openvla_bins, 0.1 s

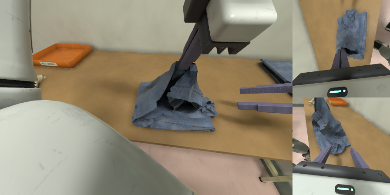R 343 1 344, -65 2 76, 60 -59 53, 79. L 102 -92 263, 2 25 97, -3 97 -25, 3. Base. Head 35 48. Camera 1184, 0 -67 -74

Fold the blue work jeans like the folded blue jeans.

128 128 127 128 128 128 158 125 125 126 128 128 128 0 128 128 128 128 128
